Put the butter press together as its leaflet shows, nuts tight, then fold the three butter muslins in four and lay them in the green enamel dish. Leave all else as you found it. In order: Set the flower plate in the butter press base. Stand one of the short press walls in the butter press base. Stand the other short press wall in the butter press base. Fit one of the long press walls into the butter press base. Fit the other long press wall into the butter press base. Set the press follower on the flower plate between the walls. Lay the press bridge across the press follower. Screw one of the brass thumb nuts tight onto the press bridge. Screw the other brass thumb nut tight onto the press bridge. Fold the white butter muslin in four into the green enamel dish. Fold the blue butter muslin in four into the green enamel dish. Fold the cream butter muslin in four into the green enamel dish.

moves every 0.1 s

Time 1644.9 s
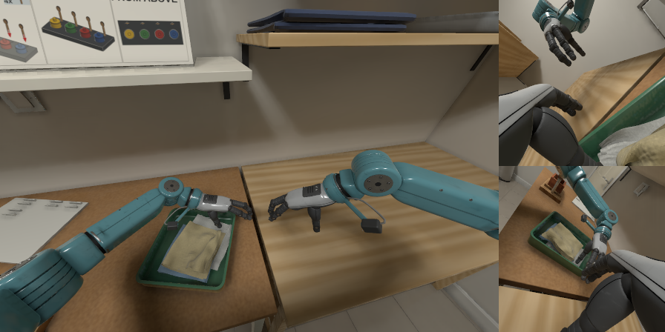C538 R529596314495600502404494528096t515487623i521605624m504606625e620560279 L486621332544590500410544498096t515511623i521396625m504394625e412579272 E488538

Lt500501500
hold
hold
hold
L499499500
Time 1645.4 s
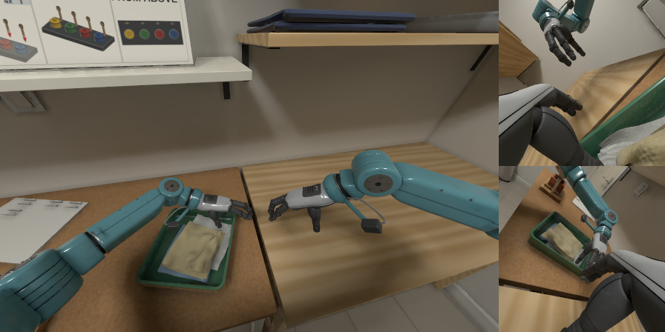C538 R529596314495600502404494528096t515487623i521605624m504606625e620560279 L486621332545590500411545497096t515511623i521396625m504394625e412579272 E488538

L498496500
L497491500
L497487500
L497486500
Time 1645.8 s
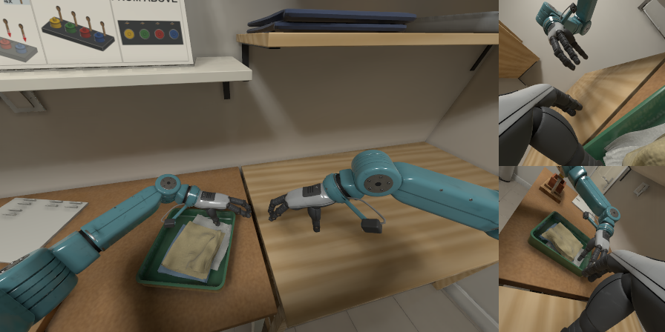C538 R529596314495600502404494528096t515487623i521605624m504606625e620560279 L485617332545589501411545498096t515512623i521396625m504394625e410578271 E488538

L497486500
L497486501
L497487501
L498492500
